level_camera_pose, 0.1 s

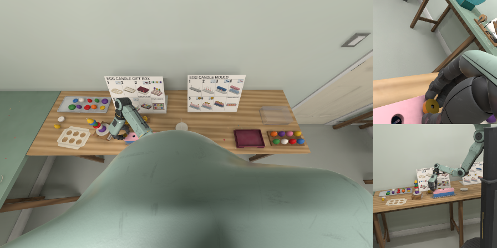R -429 810 312, 1 100 0, -73 0 -68, 20, tips 19 35 149, 31 74 150, 8 74 150, -13 49 78. Base. Camera 1714, 0 90 44, 100 0 0
R393703328501600500427500432020t500500500i500500500m500500500r500500500 B500500500

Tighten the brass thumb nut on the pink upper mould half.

R393702328500600500407500463004t502519495i499491497m499492497r500499497
